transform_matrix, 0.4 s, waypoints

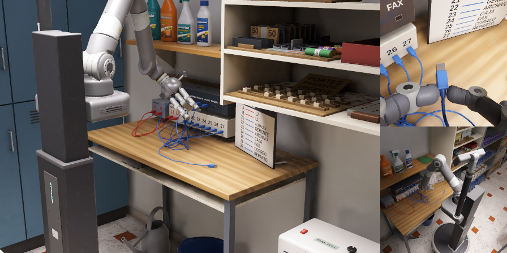R 555 8 988, 44 -56 -70, -70 -70 12, 7, tips 0 -17 158, 30 94 177, 0 14 161, -30 94 177. Camera -931 -1673 1544, 63 72 -27, 75 -66 0
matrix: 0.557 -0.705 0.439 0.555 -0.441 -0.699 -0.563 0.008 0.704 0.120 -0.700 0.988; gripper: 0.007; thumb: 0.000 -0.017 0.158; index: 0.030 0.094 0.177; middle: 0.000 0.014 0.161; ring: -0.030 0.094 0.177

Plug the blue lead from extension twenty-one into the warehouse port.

matrix: 0.627 -0.561 0.540 0.559 -0.331 -0.820 -0.467 0.106 0.705 0.114 -0.700 1.001; gripper: 0.000; thumb: 0.000 -0.011 0.154; index: 0.030 0.093 0.176; middle: 0.000 0.005 0.155
